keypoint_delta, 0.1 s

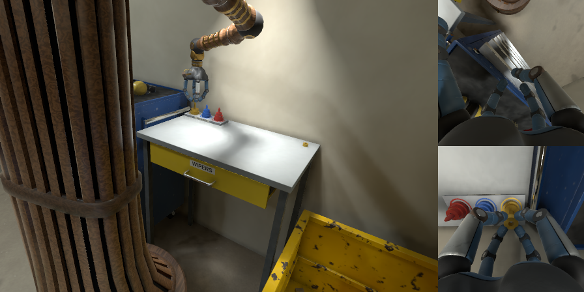R -104 377 1473, 0 100 0, -22 0 97, 28, tips 0 -23 178, 24 0 179, 0 25 179, -24 0 179. L -556 309 1241, 0 100 0, -43 0 -90, 20, tips 0 14 179, 140 0 161, 0 -26 179, -45 0 179. Base. Camera 1342, 3 41 91, 100 -8 0

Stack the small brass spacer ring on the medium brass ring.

R500506500496500515503500486t500508496i484502492m500485493r514500493 L500500500t500500500i500500500m500500500r500500501 B500500500
